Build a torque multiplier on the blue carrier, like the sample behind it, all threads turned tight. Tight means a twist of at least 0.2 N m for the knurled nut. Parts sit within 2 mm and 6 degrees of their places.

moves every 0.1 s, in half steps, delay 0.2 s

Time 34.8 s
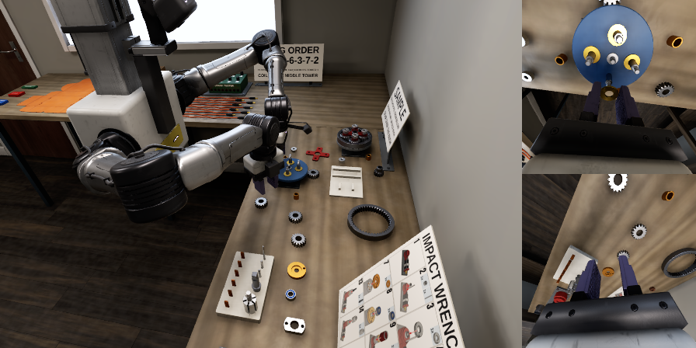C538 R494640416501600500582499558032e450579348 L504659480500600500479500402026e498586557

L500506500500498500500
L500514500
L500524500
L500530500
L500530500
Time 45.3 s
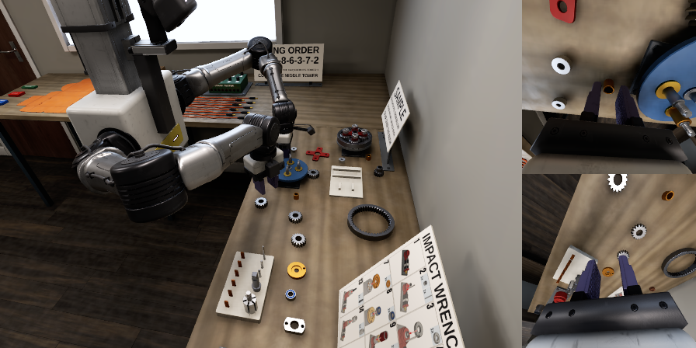C538 R494640416501600500582499558032e451578348 L510675505500600500479500402026e490598578

hold
hold
L502500499500500500486
hold
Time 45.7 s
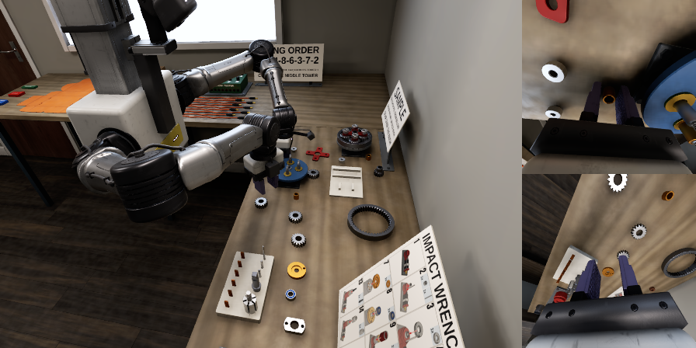C538 R494640416501600500582499558032e451578348 L510681505500600500479499402026e491600577

L500500500
hold
hold
hold
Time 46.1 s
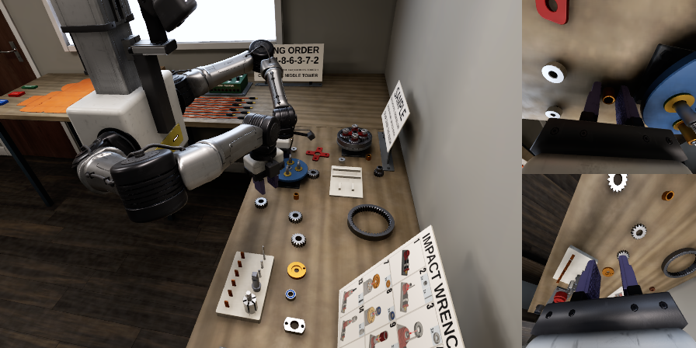C538 R494640416501600500582499558032e451578348 L510681505500600500479499402026e491600577

hold
hold
L500500500500500500494
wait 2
L500488500
L500474500
L501450495
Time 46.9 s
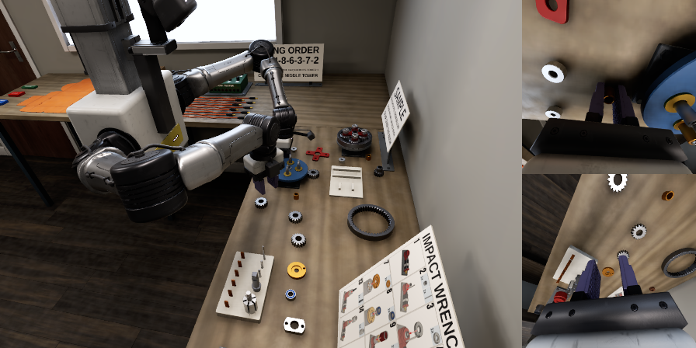C538 R494640416501600500582499558032e451578348 L510681505500600500479499402017e491600577

L503430486e495462496
L507414477e497450488
L510410466
L512432446
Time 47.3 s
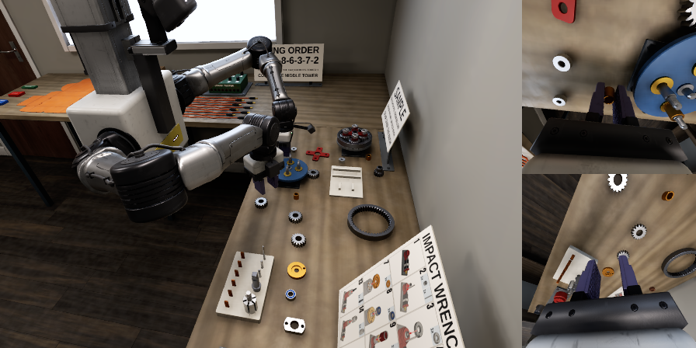C538 R494640416501600500582499558032e451578348 L510671504500600499479499402017e490595578

L516460430
L515488435
L512502453
L505508478
